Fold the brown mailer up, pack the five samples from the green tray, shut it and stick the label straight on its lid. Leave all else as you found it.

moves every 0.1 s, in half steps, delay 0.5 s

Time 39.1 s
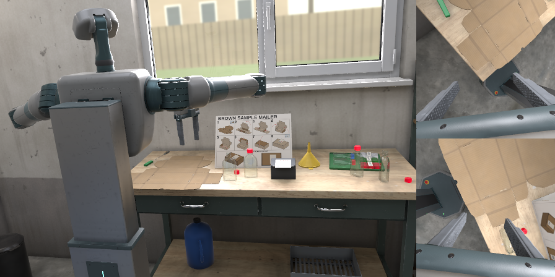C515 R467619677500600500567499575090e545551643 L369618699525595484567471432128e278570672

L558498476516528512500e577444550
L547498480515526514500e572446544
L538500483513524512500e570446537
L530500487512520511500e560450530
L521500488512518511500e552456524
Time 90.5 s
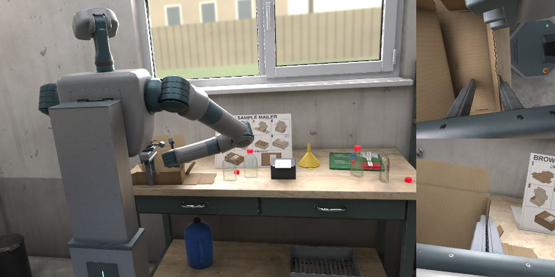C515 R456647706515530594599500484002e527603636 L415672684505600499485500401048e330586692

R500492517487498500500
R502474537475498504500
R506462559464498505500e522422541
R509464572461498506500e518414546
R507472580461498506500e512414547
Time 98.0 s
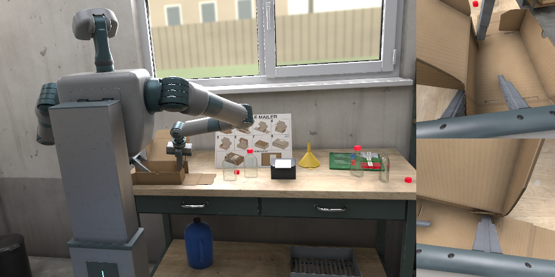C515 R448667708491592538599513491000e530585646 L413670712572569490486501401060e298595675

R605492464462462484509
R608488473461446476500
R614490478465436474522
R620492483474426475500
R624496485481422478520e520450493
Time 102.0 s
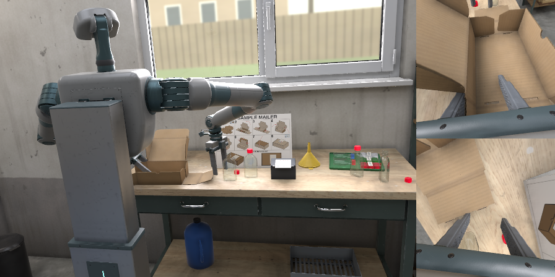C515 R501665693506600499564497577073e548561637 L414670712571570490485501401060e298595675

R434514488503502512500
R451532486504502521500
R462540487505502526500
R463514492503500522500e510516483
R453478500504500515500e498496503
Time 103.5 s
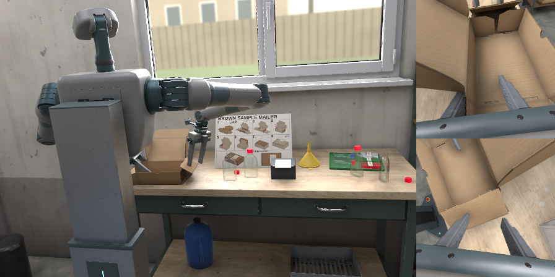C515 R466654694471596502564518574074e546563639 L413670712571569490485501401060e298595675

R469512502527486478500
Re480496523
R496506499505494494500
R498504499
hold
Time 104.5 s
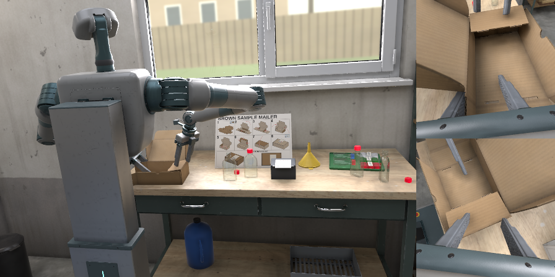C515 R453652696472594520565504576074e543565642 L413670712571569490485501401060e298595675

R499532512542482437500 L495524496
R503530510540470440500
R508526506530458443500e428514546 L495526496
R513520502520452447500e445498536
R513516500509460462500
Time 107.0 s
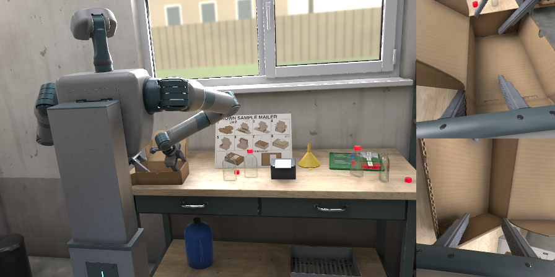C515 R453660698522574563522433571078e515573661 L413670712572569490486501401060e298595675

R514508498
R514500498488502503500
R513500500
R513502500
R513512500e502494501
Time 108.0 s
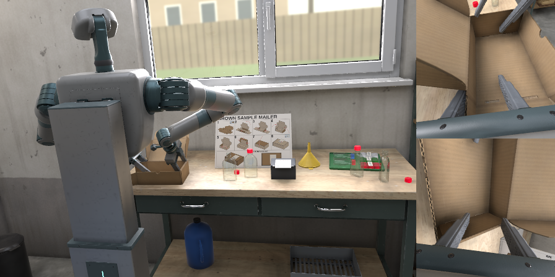C515 R454659698520579559523438575075e517571661 L413670712572569490486501401060e298595675

hold
hold
hold
R514538498
hold
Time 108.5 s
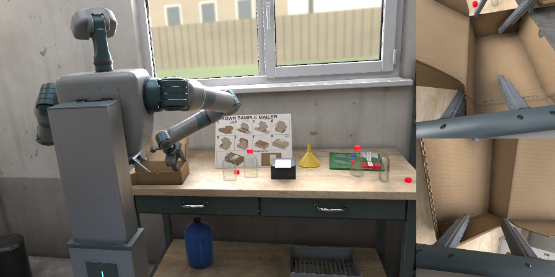C515 R454660698521575562522434572077e516572661 L413670712572569490486501401060e298595675

hold
hold
hold
hold
hold
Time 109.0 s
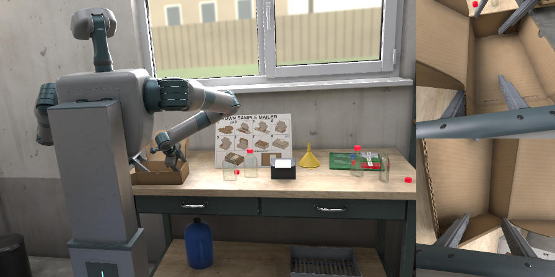C515 R453660698521575563522433571077e516573661 L413670712572569490486501401060e298595675

R510524500486508509500
R506512499486514515500
R502500501488518519500
R500490500487520520500 L497522498504500505523
R500486497476514519500 L486500502505502504500
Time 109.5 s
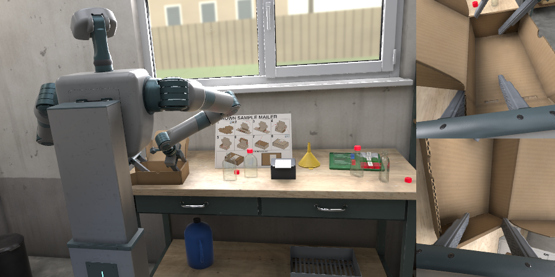C515 R454660698521575563522434571077e516573661 L413670712572569490486501401060e298595675

R500484493461504518500 L471474506506504505500
R497482490448496519500e535430496 L446442512
R495478486443492520500 L428412516506504502500
R492476484442492521500 L411398518e429434484
R489474484442492521500 L407400520499500502484e433436482
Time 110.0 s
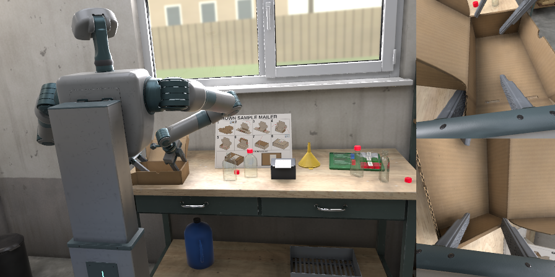C515 R453659698519581555535442574075e518572660 L413670712571569490485500401083e298595675

R488472486442492521500 L416410532488486506500e450440490
R488470483442490521500 L432428541474472511463e472442504
R479468474445488524500 L452452551464456515500
R472466461452484524504 L471474556456448519479
R458474443473484522500 L482486557452442521500
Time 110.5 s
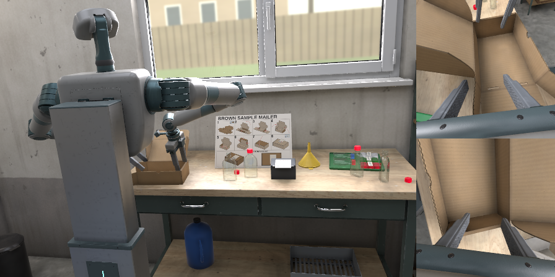C515 R452655696507597521537478590074e523559660 L399655716570571490484503401083e286584672

R446482429497482518503 L491492556449440522485
R437490420516484515500 L498496549449438522500
R437500420526484512500 L503498542452438521490
R446524432524488511500 L510504533453436522500
R458550449518490509497 L519508522454436521500e545480536
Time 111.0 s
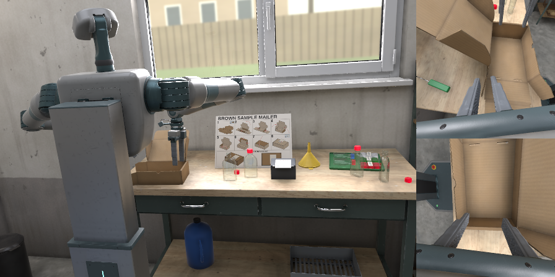C515 R447650691493599486529515595078e523557660 L388646726565575492512479403025e283575675

R476574469 L530512513457434520500
R488586489505498504482e488554496 L538518503457434520500
R498580506503500502500e488548496 L544524495459432522500
R504570518502500501489 L543534490460434520500
R506558525 L534558488468448516500
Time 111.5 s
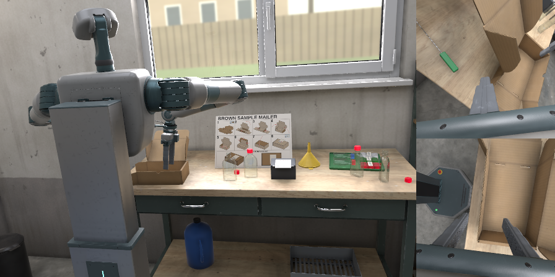C515 R436652677486599498518505598079e525561658 L389646734558581491554454430000e291571681

R506552525 L523584490479464512500
R504546518 L513604492488480506500
R503542510 L505606494e537558498
R502530501 L502578494e525542496
L501544496
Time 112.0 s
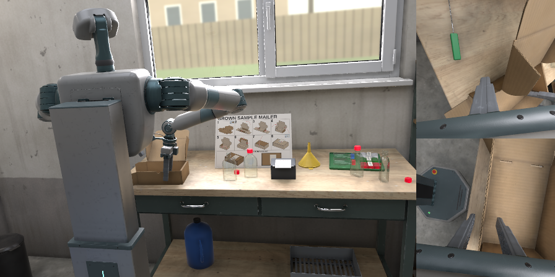C515 R435667678484599500517503599050e522570658 L396652734550586491583449475000e299569687

hold
hold
hold
hold
L482498474502500507500
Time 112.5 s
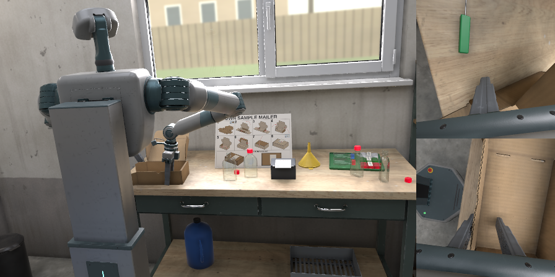C515 R435671680484599501517501599049e521573658 L398668733549587491585450485000e305577687

L466498449506498515500
L458496429514498518500
L467492420524498518500
L487488420534498515500e457456490
L509486424539498514500
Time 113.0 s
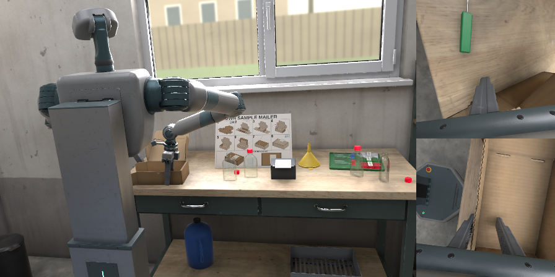C515 R435672680485599502517501599049e521573658 L397670732548587491586451485000e305578687

L534486431541498516500
L554484441541496518500
L573484462537492520500
L584484485532490521500
L586488512522492517500e614522541
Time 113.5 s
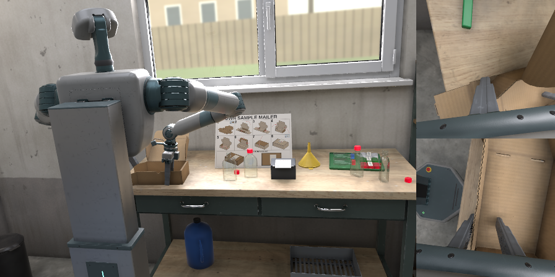C515 R435672680485599502517501599049e521573658 L392669719538592505591464480000e296572685

L577492530513494512500e602508537
L556496535
hold
L494500498498500499500
L456500475496502495500
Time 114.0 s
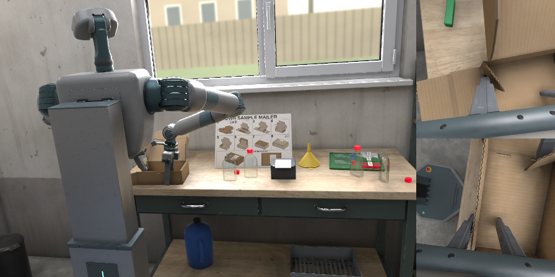C515 R435672680485599502517501599049e521573658 L403667710524592530596482477000e305576688

L425498466492504491500
L407492468484506488500e384472461
L403470462471504496500e399442472
L411442446457500508500e434416491
L426422422452498517500e459410502
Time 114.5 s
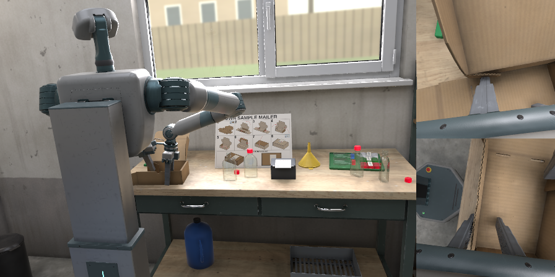C515 R435672681485599502517501599049e521573658 L409666713521592533597486478000e315577692

L438416399456498519500
L459428382465500516500
L478446369475500514500
L506470365e523500512
L528494369e544520521
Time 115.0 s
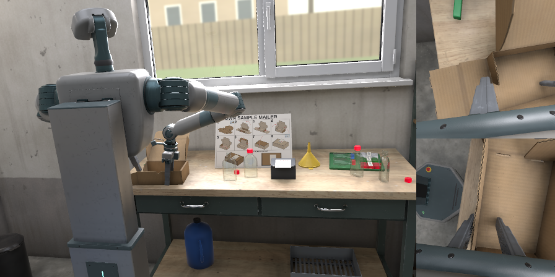C515 R435672681485599502517501599049e521573658 L392659704522596515596481480000e298566687

L535530394e553540520
L528566429
L516594462
L505608486
L486592512
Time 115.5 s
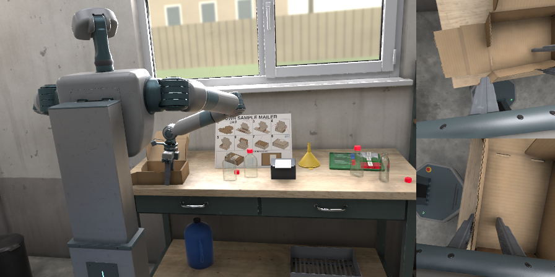C515 R435672681485599502517500599049e521573658 L388649681515599499598486483000e296560687

L470562540
L461532566
L462514581e464472491
L483502590e489468504
L507496590500500500500
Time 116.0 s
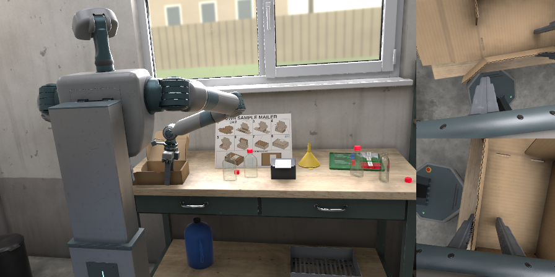C515 R435672681485599502517501599049e521573658 L392666670513599498598486484000e303574688

L541494578
L566492562
L583494532
L590496503
L582498474e575516524
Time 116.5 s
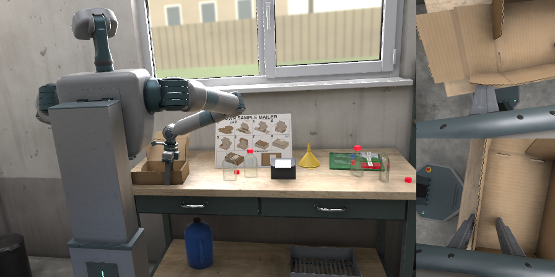C515 R435672681485599502517500599049e521573658 L386670683514599498598486483000e298571686

L569498452e562516517
L546500452
hold
L495500504
L468500539
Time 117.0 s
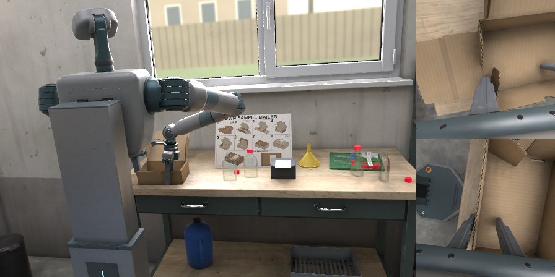C515 R435672681485599502517501599049e521573658 L401669691513599498598486483000e313572692

L439498554500502500500
L416494555500508500510
L397486550502524504508e422456481
L386476549505544506523e424444481
L382476554507562510500e433440482
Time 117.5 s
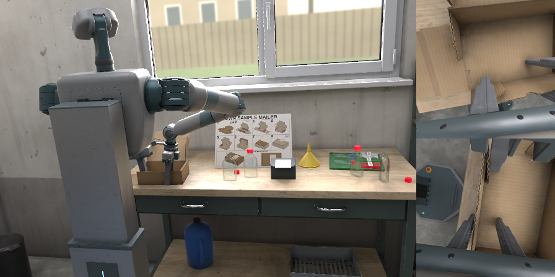C515 R435672681485599502517501599049e521573658 L405669688514599498598486483000e316573693

L384482561506572512536e445446484
L388490566505578514500e458456486
L390496570505578514519e462460487
L392498571505580514500
L392500571506580515511
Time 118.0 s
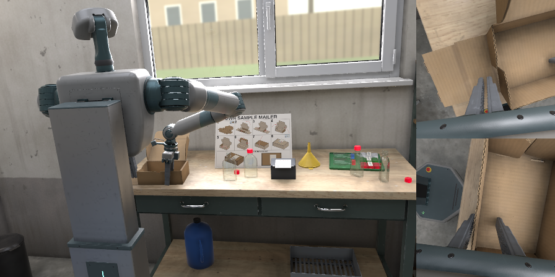C515 R435672681485599502517500599049e521573658 L388666697511599498594488469022e304567690

L404508565505572514500
L422520554503560512500
L448522539503542510500
hold
hold
